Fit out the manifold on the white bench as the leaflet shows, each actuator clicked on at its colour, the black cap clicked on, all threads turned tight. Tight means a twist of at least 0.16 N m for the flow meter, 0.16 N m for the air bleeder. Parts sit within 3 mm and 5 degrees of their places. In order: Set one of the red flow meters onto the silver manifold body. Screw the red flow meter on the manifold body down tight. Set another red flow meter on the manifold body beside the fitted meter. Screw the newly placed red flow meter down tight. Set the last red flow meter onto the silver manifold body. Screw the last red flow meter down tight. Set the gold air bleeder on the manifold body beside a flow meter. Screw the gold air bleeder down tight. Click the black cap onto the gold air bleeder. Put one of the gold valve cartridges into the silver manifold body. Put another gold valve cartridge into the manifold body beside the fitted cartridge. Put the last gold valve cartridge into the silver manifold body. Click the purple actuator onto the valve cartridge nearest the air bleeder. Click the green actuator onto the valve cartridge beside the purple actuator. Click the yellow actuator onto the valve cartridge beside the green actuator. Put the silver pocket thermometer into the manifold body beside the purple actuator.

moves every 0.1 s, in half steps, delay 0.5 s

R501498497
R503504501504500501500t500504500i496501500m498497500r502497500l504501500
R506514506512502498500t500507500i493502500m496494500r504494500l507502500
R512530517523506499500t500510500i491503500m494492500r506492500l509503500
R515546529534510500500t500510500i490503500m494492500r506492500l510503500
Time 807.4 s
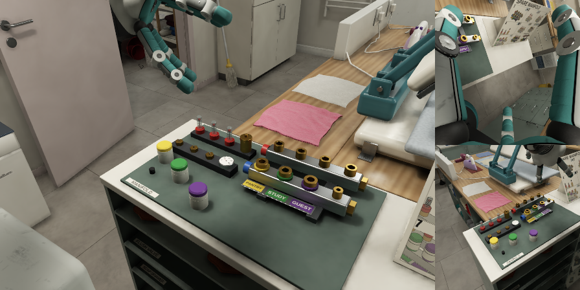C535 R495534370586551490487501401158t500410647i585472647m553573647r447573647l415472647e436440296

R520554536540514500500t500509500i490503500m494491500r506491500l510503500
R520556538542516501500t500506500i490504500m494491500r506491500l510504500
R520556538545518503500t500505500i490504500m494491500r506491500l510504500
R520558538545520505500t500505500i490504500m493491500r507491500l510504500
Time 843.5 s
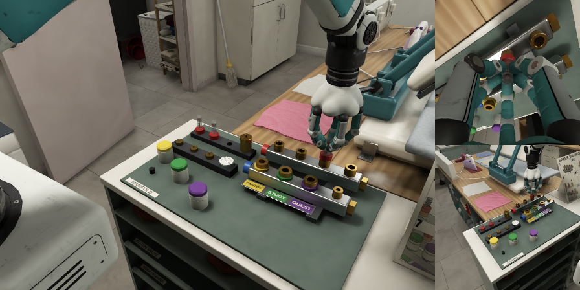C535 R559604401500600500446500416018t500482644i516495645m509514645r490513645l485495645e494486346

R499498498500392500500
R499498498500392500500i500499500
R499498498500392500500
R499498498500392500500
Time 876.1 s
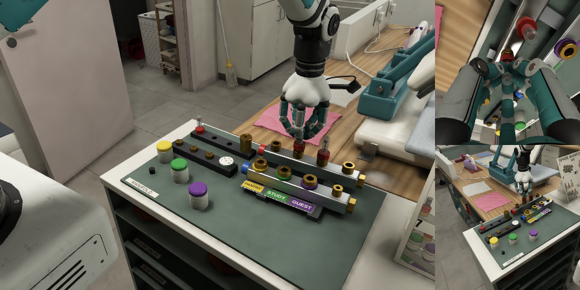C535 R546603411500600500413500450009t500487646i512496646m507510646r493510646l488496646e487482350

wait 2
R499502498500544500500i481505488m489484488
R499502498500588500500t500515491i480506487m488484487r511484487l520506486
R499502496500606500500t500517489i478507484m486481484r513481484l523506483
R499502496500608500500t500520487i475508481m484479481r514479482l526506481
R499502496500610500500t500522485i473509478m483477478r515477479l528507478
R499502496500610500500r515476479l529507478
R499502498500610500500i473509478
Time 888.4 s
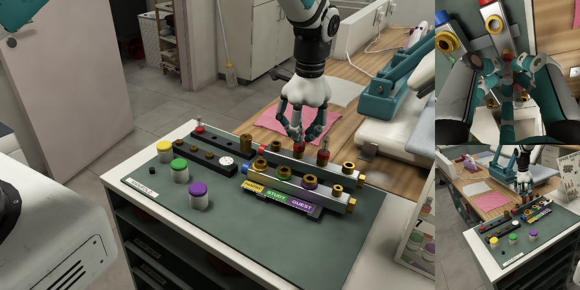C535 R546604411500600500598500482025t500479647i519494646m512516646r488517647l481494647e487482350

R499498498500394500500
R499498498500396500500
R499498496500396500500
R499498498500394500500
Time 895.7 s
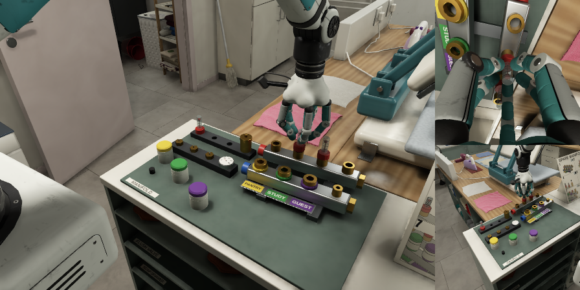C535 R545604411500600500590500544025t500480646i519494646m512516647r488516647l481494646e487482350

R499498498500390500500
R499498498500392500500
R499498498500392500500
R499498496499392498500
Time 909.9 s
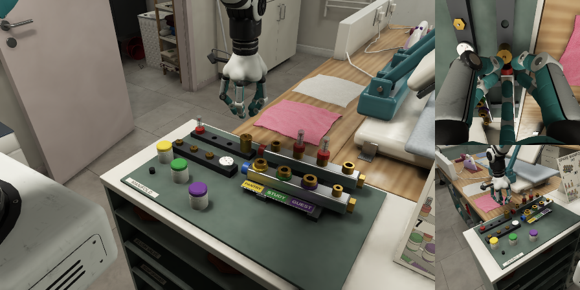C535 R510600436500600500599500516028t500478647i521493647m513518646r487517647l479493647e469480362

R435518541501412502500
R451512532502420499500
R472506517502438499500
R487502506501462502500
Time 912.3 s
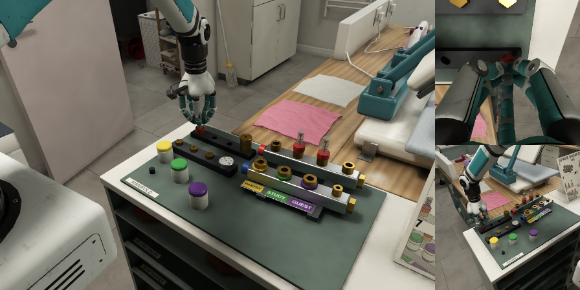C535 R482617455500600500503500600009t500487645i512496646m507510646r492510646l488496646e458496375

R539438469500434500500t500522484i468511473m481474474r520473473l532511473
R556452457500428500500
R566468450500426500500
R573480446500424500500
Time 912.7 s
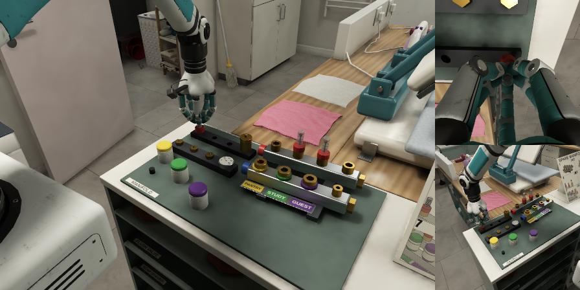C535 R482614455500600500495500600009t500488645i511496645m507510645r493510645l489496646e458493374

R575482445500424500500
R573482446499426498500
R573482446499426498500
R573482446500424500500
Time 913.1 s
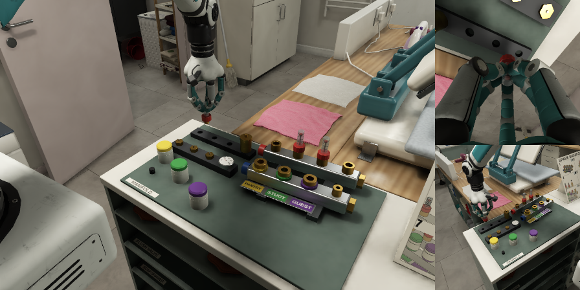C535 R491604449500600500449500586008t500488645i511496645m507510645r493510645l489496645e462484368

R575482445498424501500
R573482446499426498500
R571482446499426498500
R564484451500424500500
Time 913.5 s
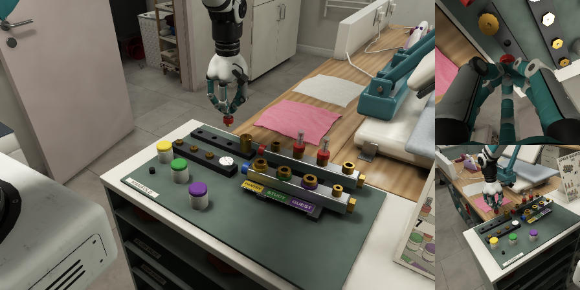C535 R507600438500600501411500547008t500488645i511496645m507510645r493510645l489496645e469479361

R556486457500428500500
R537490472500440500500
R519494486499456498500
R506496494499478498500
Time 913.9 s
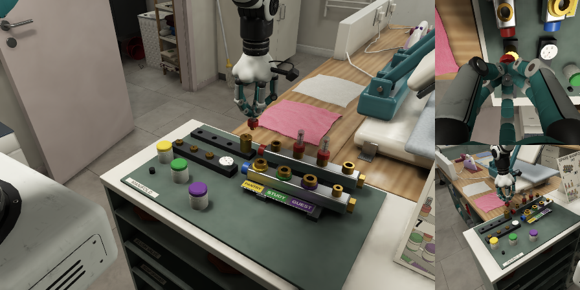C535 R523597427500600500400500493008t500488645i511496645m507510645r493510645l489496645e476477355

hold
R499498498500500500500
R499498498
R499502498
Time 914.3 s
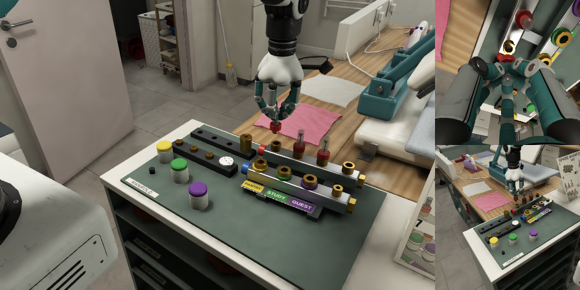C535 R533595419500600500415500447008t500488645i511496645m507510645r493510645l489496645e480476352

R499520496
R497538497
R497538497
R499528498
R499520498
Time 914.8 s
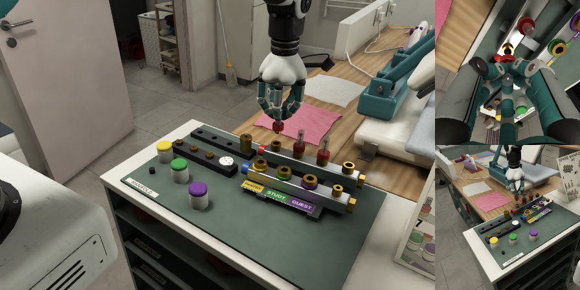C535 R533594419500600500418500443008t500488645i511496645m507510645r493510645l489496645e480476352

R499516496i468511472r521473472l532512472
R499508496
hold
hold
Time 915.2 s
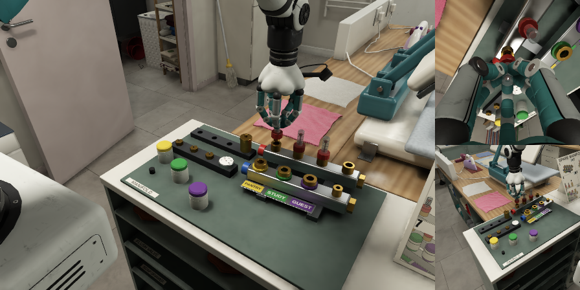C535 R533601419500600500418500443008t500488645i511496645m507510645r493510645l489496645e481480354

R499504498500542500500
R499502498500588500500
R499502498500608500500i467512471m480474473r520472471
R499502498500610500500
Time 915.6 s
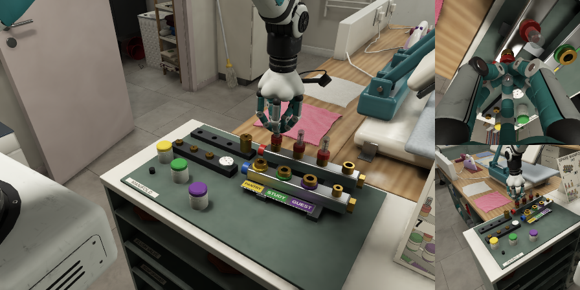C535 R533604419500600500418500443008t500488645i511497645m507510645r493510645l489496645e481481354

R499502498500610500500
R499502498502610499500
R497502499502610499500
R497502499500610500500
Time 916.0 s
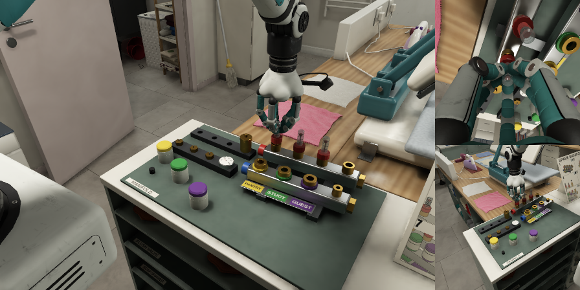C535 R533604419500600500402500479008t500488645i512496645m508510645r493510645l489497645e481481355

R499502498501608502500
R499502498500608500500
R499502498500610500500
R497502499500610500500
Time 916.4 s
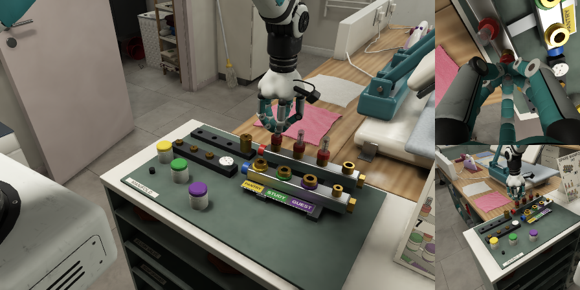C535 R533604419500600500417500556008t500488645i511496645m508510645r493510645l489497645e481481354

R499502498500610500500m479475474r521472471l533511472
R499502498500610500500
R499502498502610499500
R499502498502610499500
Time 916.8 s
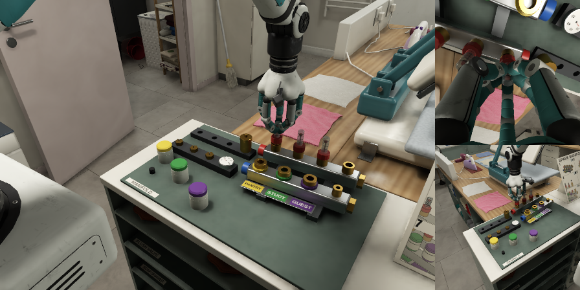C535 R533604419500600500482500598008t500488645i511496645m508510645r493510645l489496645e481481354

R499502498501610502500
R499502498501610502500
R499502498500610500500
R499502498500610500500
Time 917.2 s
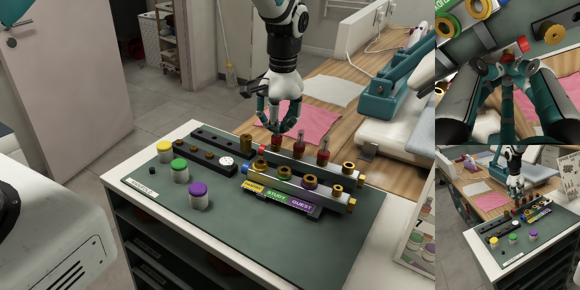C535 R533604419500600500558500582008t500488645i511496645m507510645r493510645l489496645e481481354

R499502498500610500500
R499502498500610500500
R499502498502610499500
R499502498502610499500
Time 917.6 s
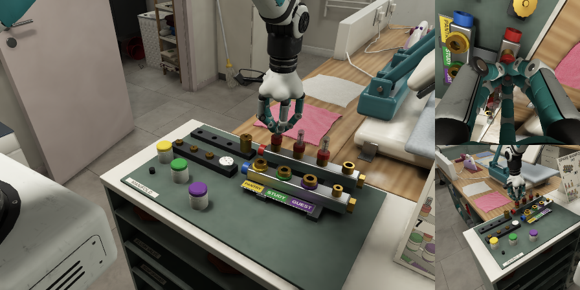C535 R533604419500600500599500515008t500488645i511496645m507510645r493510645l489496645e481481355

R499502498500610500500
R499502498500610500500
R499502498500610500500
R499502498500610500500
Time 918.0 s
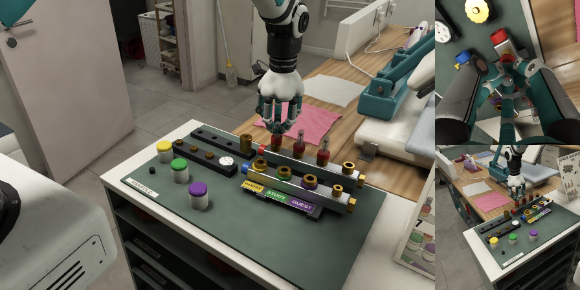C535 R533604419500600500585500448008t500488645i511497645m507510645r493510645l489496645e482481355

R499500498500590500500t500513492i480508486m487485487r513483486l520507486
R499496498500548500500t500501499i498501499m499498499r501498499l502501499
R499494498t500499500i501500500m500501500r499500500l499500500
hold
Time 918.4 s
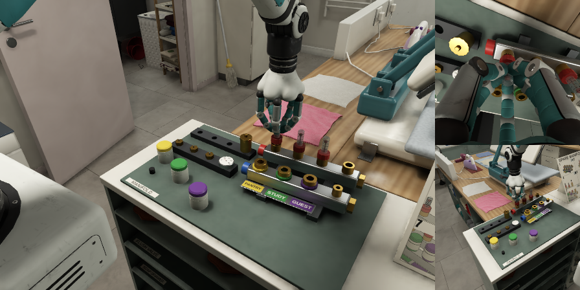C535 R533604419500600500512500401008t500488645i511497645m507510645r493510645l489496645e482481355

R499496496502500499500t500500499i500500499m500500499r500500499l500500499
Rt500499499i500500499m500500499r500500499l500500499
Rt500496499i503499499m502502499r498502499l497499499
Rm502503499r498503499
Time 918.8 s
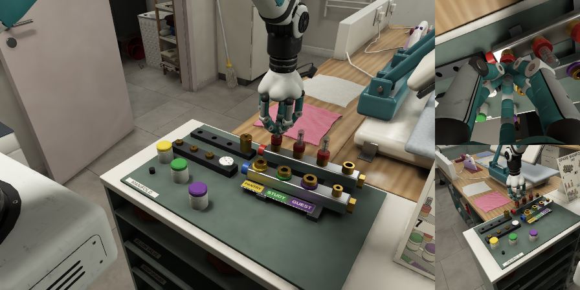C535 R533604419500600500463500407010t500488645i512496646m508511646r493511646l488497646e482481355

R499498498500476500500t500498500m501502500
R499498498500434500500t500499501i503499501m501502501r498502501l497499501
R499498498500404500500t500498501m501502501r499502501l497499501
R499498498500394500500t500498502i502499501r499502501
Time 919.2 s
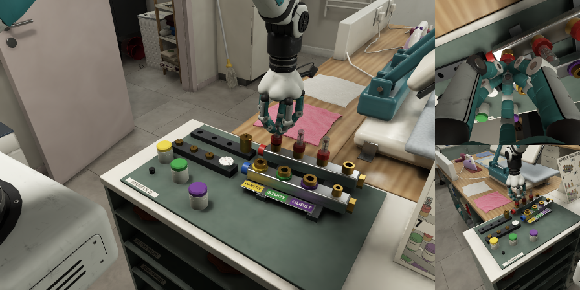C535 R533603419500600500462500407014t500485645i514496646m509512646r491512646l486496646e481480354

R499498498500392500500r499501501l498499501
R501498497500392500500t500499501i501499501
R501498496500392500500
R499500496500392500500
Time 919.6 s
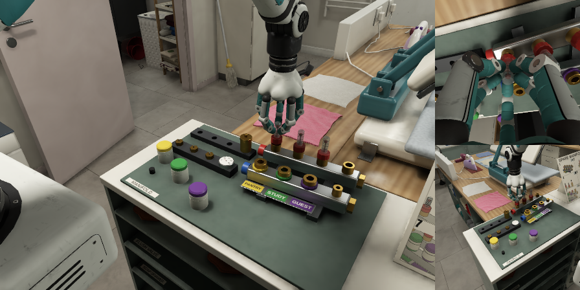C535 R533603419500600500493500400021t500482645i517495646m511515646r489515645l483495645e481480354

R499498498500392500500
R499498498500392500500
R501498497500392500500
R501498497500392500500
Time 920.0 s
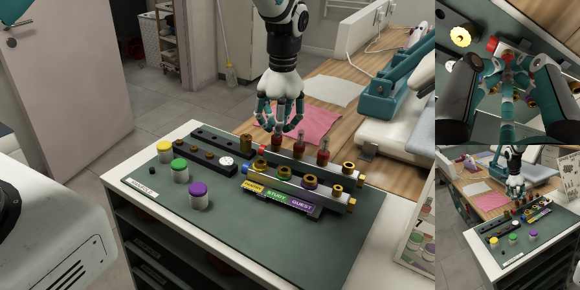C535 R533603419500600500566500425024t500480646i519494647m512516646r488516646l481494646e481480354

R499498498500392500500
R499498498500392500500
R499498498500392500500
R499498496500392500500
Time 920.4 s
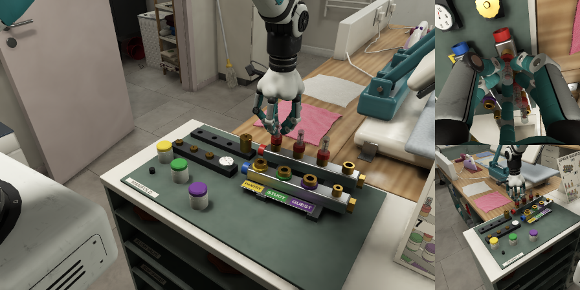C535 R533603419500600500600500495024t500480646i519493647m512516646r488516647l481494646e481480354

R499498496500392500500
R501498497500392500500
R501498497500392500500
R499498498500392500500
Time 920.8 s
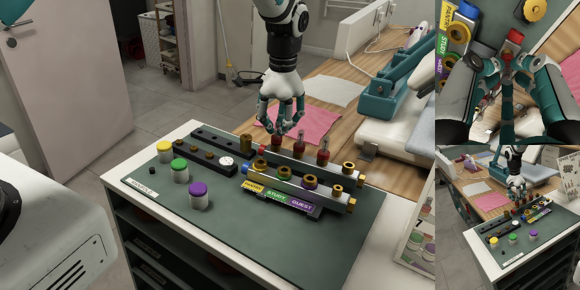C535 R533603419500600500573500568024t500480646i519493647m512516646r488516647l481494646e481480354

R499498498500392500500
R499498498500392500500
R499498496500392500500
R499498498500392500500
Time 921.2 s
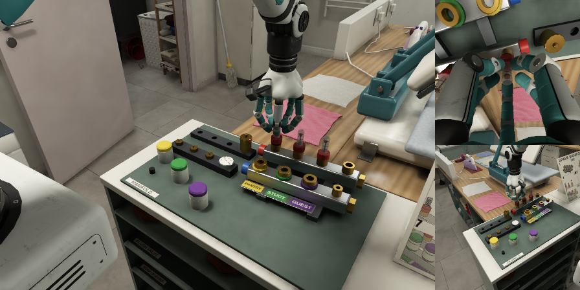C535 R533603419500600500502500600024t500480646i519493647m512516646r488516647l481494646e481480354

R499498498500392500500t500503500i497501499m499499500r502498500l502501500
R499498498502392499500t500505500i495502499m498497500r503496500l504501500
R499498498502392499500i495502500l505501500
R501498496500392500500t500505500i496502500m498497500r503496500l505501500
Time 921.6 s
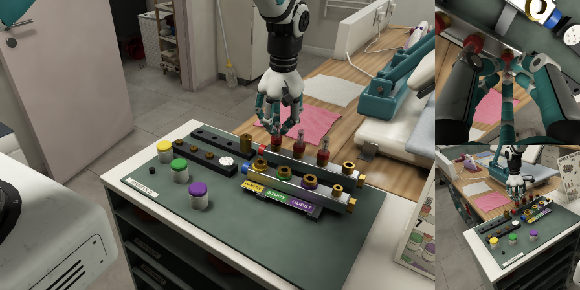C535 R533603419500600500437500578024t500480646i519493647m512516646r488516647l481494646e481481354

R501500496500396500500t500505500i496502500m497497500r503496500l505502500
R499500498500432500500t500500499i496501500m498497500r503496500l504502500
R499502498500474500500t500499500m497496501r501499500l501501500
R499504498t500510494i488503492m494491493r508489492l512504492
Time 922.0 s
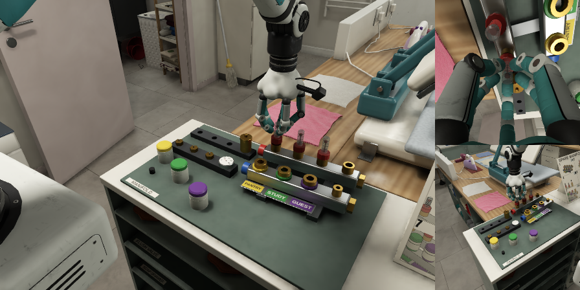C535 R533603419500600500400500500019t500483647i516494646m511515646r490514647l483495647e481480354

R499504498502504499500t500519489i476507482m486481483r515480482l523508482
R499504498502540499500t500522486i471509477m484477477r518476477l528510477
R499502498500582500500t500520487i473508479m485479480r517477479l526509480
R499500498500606500500i473508479
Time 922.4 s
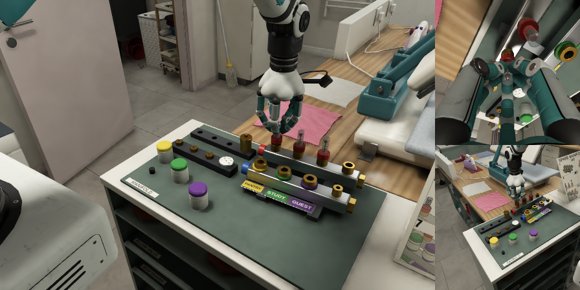C535 R533603419500600500418500443013t500486647i514496647m508512647r492511648l487495647e481481354

R499500496500610500500t500520487m484479481
R499500496500610500500i472508479l526508480
R499500498500610500500
R499500498500610500500
